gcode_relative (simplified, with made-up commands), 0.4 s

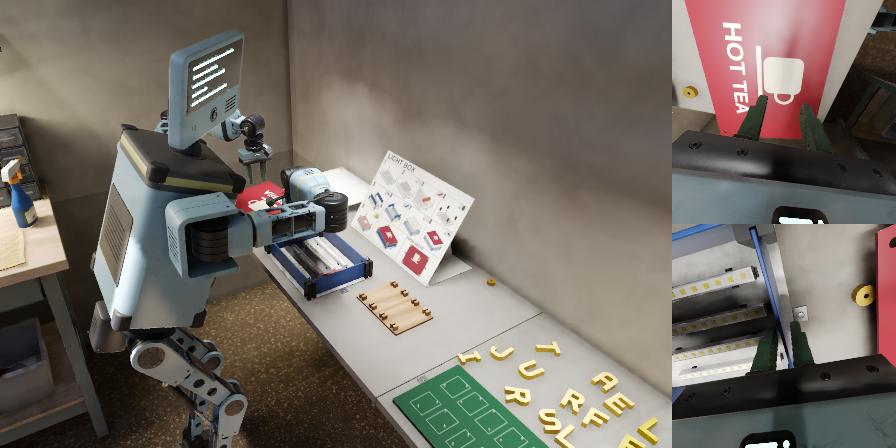R 431 49 911, 0 0 -100, 0 100 0, 18. L 413 320 1006, 0 0 -100, -100 0 0, 41. Base. Camera -250 -1294 1842, 46 73 -51, 85 -53 1

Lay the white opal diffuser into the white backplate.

T1 G91 G1 X-0.1 Y0.0 Z16.3 A-0.1 B0.0 C-0.2 S17.6
